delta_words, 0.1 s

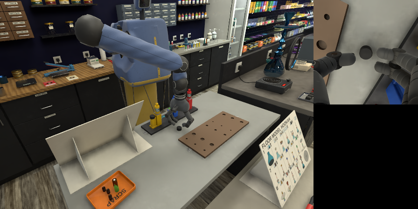R 101 602 843, 0 100 1, -85 -1 53, 36, tips 0 -30 159, 15 28 160, -15 28 160. Base. Camera 640, -3 48 88, 100 5 0

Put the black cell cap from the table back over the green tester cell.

R right 1 down 8 away 1 tipaway 0 close 5t500505500i500496500m500496500 B500500500
